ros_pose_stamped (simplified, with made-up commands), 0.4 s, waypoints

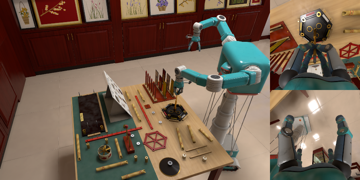R 312 -405 347, 0 0 -100, -81 -58 0, 126, tips 0 -73 123, 72 0 123, 0 72 123, -72 0 123. L 514 187 211, 0 0 -100, -77 64 0, 6, tips 0 8 122, 8 0 123, 0 -11 124, -10 0 124. Base. Camera 729 1470 1178, 8 -80 -59, -100 -9 -2
right_pose: {position: {x: 0.3122, y: -0.4054, z: 0.3469}, orientation: {x: -0.890, y: 0.456, z: 0.001, w: 0.000}}
right_gripper: {position: 0.1261}
right_thumb: {thumb_x: 0.0000, thumb_y: -0.0726, thumb_z: 0.1232}
right_index: {index_x: 0.0724, index_y: 0.0000, index_z: 0.1233}
right_middle: {middle_x: 0.0000, middle_y: 0.0724, middle_z: 0.1233}
right_ring: {ring_x: -0.0724, ring_y: 0.0000, ring_z: 0.1233}
left_pose: {position: {x: 0.5136, y: 0.1867, z: 0.2106}, orientation: {x: 0.423, y: -0.906, z: 0.000, w: 0.000}}
left_gripper: {position: 0.0056}
left_thumb: {thumb_x: 0.0000, thumb_y: 0.0080, thumb_z: 0.1224}
left_index: {index_x: 0.0082, index_y: 0.0000, index_z: 0.1228}
left_middle: {middle_x: 0.0000, middle_y: -0.0110, middle_z: 0.1240}
left_ring: {ring_x: -0.0102, ring_y: 0.0000, ring_z: 0.1239}
base: {forward: 0.0000, left: 0.0000, turn_left: 0.000}

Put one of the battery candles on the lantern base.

right_pose: {position: {x: 0.3127, y: -0.4053, z: 0.3468}, orientation: {x: -0.887, y: 0.461, z: 0.002, w: 0.002}}
right_ring: {ring_x: -0.0723, ring_y: 0.0000, ring_z: 0.1233}
left_pose: {position: {x: 0.5134, y: 0.1861, z: 0.2004}, orientation: {x: 0.541, y: -0.827, z: -0.001, w: -0.149}}
left_gripper: {position: 0.0274}
left_thumb: {thumb_x: 0.0000, thumb_y: 0.0209, thumb_z: 0.1227}
left_index: {index_x: 0.0201, index_y: 0.0000, index_z: 0.1224}
left_middle: {middle_x: 0.0000, middle_y: -0.0201, middle_z: 0.1233}
left_ring: {ring_x: -0.0194, ring_y: 0.0000, ring_z: 0.1234}
base: {forward: -0.0008, left: 0.0000, turn_left: 0.000}
